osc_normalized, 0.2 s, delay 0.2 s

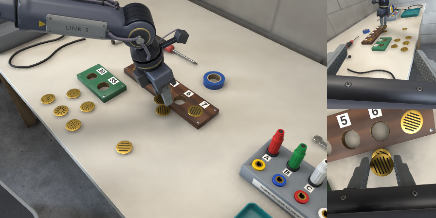R 555 -535 862, 23 -9 -97, -37 -93 0, 39. L 422 88 1004, 20 -98 -7, -94 -17 -30, 110. Camera 106 -879 1398, 55 42 -72, 59 -81 -2

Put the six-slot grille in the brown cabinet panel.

[0.003, -0.001, -0.003, 0.001, -0.004, -0.007, 0.45, -0.002, 0.001, 0.001, 0.000, 0.000, 0.000, -1.00]
